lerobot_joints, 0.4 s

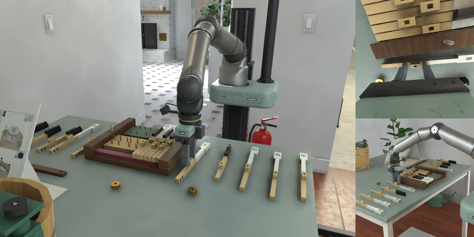R joints 8 66 21 57 -22 60 -76, 728 11 35, 0 0 -100, -100 5 0, 38. Torso joints 492. Base. Camera 1491 281 464, -87 -35 -34, -37 93 0
{"j1.pos": 8.5, "j2.pos": 66.1, "j3.pos": 20.6, "j4.pos": 56.6, "j5.pos": -21.8, "j6.pos": 60.5, "j7.pos": -75.6, "grip.pos": 35, "t1.pos": 492.2, "forward.pos": 0.0, "left.pos": 0.0, "turn_left.pos": 0.0}

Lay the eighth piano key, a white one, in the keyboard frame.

{"j1.pos": 8.4, "j2.pos": 66.5, "j3.pos": 20.5, "j4.pos": 56.6, "j5.pos": -21.9, "j6.pos": 60.1, "j7.pos": -75.6, "grip.pos": 12, "t1.pos": 492.2, "forward.pos": 0.0, "left.pos": -0.2, "turn_left.pos": 0.0}
